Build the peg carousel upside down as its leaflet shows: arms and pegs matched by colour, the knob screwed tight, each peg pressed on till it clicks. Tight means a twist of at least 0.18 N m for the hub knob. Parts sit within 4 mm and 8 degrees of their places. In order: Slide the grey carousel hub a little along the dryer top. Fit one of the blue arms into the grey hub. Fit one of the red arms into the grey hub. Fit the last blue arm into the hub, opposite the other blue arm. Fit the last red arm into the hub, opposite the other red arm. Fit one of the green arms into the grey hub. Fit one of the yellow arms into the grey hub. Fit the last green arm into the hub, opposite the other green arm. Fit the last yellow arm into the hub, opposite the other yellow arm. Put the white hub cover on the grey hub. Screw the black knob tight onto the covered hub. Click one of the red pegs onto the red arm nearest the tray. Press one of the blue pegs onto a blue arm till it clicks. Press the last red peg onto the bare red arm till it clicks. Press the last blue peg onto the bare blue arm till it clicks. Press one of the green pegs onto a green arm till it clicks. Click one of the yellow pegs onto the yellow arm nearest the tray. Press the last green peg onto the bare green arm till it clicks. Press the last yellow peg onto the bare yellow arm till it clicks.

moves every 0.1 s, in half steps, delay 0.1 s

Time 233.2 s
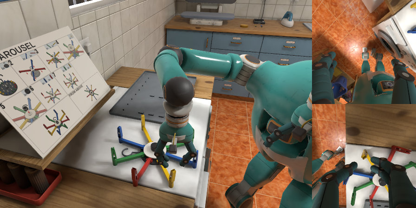C533 R513623362500600500401500516030t500476646i512523647m488523647e514571436 L582597337501600500449501586126t500575645i512426647m488426647e616570278

R500500500
hold
hold
R499516497496498510500t500503499i500497499m500498499
R499532494492494516500t500511496i500491497m500491497
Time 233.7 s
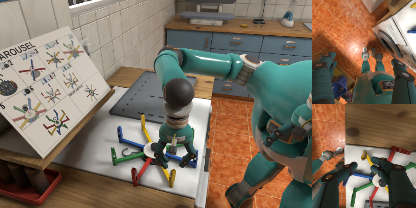C533 R512623361499600499401499516030t500476646i512523647m488523647e514571435 L582597337501600500449501586126t500575645i512426647m488426647e616570278

R499538497495496511500t500503499i500497499m500497499
R498536499t500510497i500492498m500492498
R500532500t500498502i500500501m500500501
R500526500t500503500i500497500m500497500
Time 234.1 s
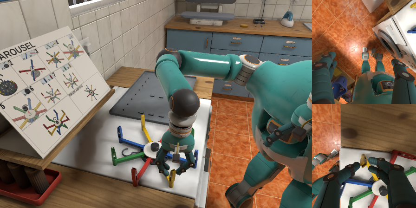C533 R512632361492600497401493514015t500484643i512517645m488516645e513574437 L582597337501600500449501586126t500575645i512426647m488426647e616570278

R500516500t500496502i500503501m500503501
R500510500i500501501m500502501
Ri500502501
R500502500
